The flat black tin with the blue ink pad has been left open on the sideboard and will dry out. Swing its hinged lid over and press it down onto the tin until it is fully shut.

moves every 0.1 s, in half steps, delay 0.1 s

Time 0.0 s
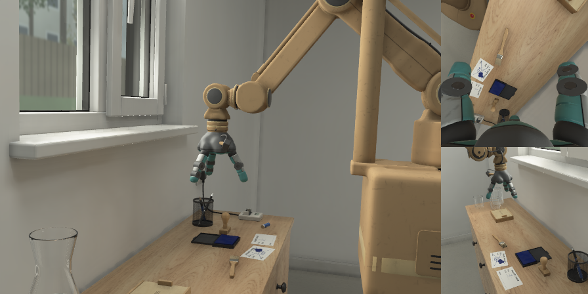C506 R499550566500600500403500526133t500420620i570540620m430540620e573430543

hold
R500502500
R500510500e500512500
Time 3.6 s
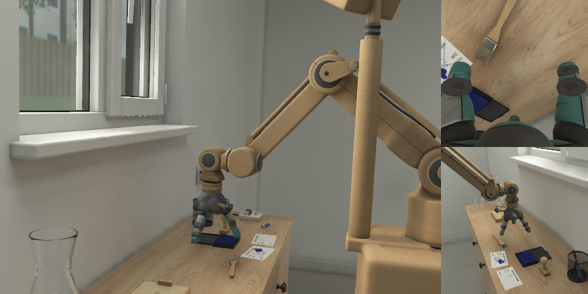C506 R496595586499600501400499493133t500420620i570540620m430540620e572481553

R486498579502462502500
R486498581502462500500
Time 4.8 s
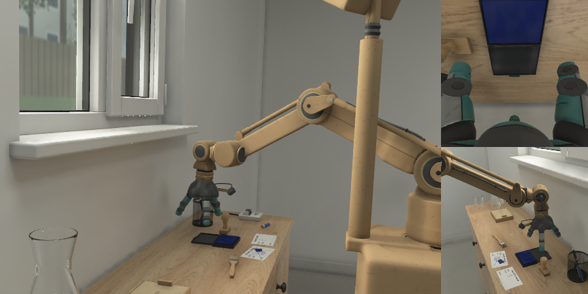C506 R488594630495600501430497429133t500420620i570540620m430540620e571500572

R500500498
R500502500
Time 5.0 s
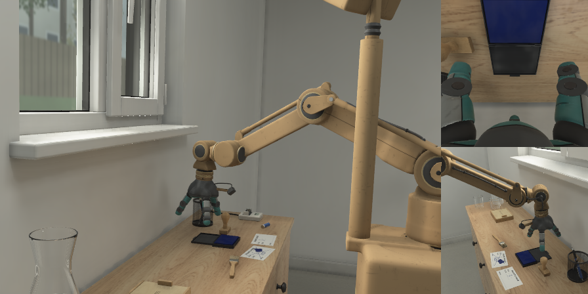C506 R488594630495600501429497429133t500420620i570540620m430540620e571500572

R490508502
R479518505
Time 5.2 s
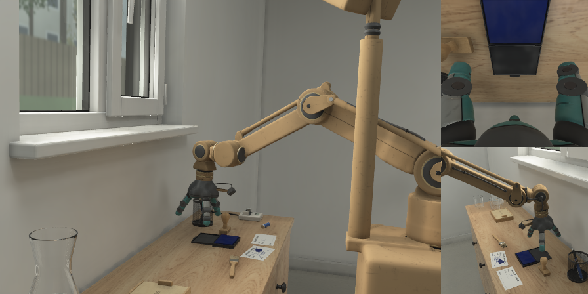C506 R488595630495600501429497429133t500420620i570540620m430540620e570501572

R471532506500500502500
R467540505
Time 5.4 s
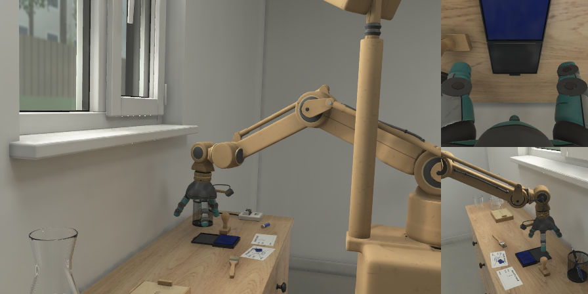C506 R485597631495600501429497429133t500420620i570540620m430540620e568506572

R469546505502500502500
R475548504
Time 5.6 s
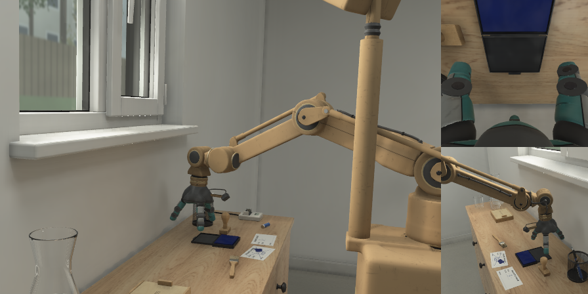C506 R481602632495600501429497429133t500420620i570540620m430540620e566513573

R486544502
R494534501
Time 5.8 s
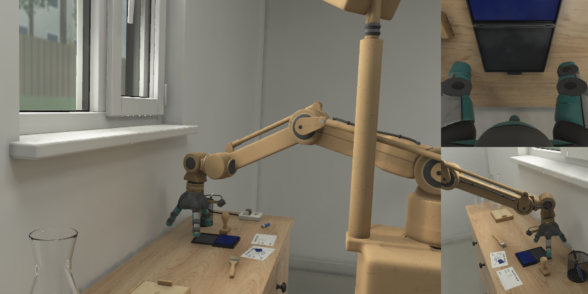C506 R479607632494600502429497429133t500420620i570540620m430540620e565518574

R498522500500500502500
R500514500
